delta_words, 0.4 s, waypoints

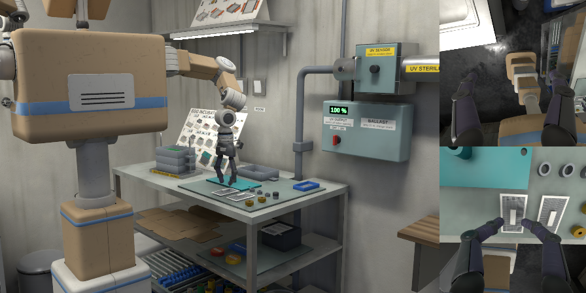R 19 401 1512, 0 100 0, 64 0 -77, 30, tips 0 -24 146, 0 23 146. L -746 60 1551, 0 100 1, 82 0 58, 126, tips 0 75 146, 0 -74 147. Base. Camera 458, 0 18 98, 100 1 0

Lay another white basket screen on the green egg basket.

R left 3 down 27 near 2 close 1t500500499i500500500 L right 0 tipaway 0 B500500500
